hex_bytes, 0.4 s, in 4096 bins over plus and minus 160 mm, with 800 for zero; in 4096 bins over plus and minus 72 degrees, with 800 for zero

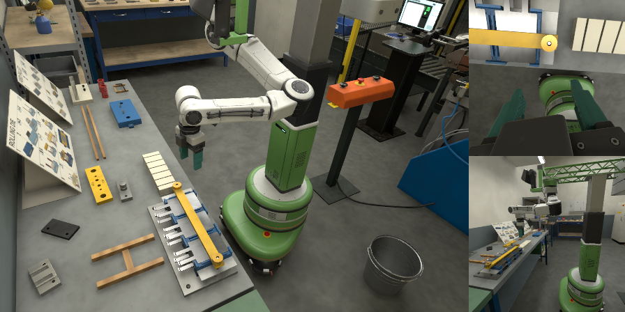R -113 656 825, -1 100 0, -69 0 73, 65. Base. Camera 841, 3 61 79, 100 -5 0

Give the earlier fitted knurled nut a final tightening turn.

7727E17BF8008008004E1800800800
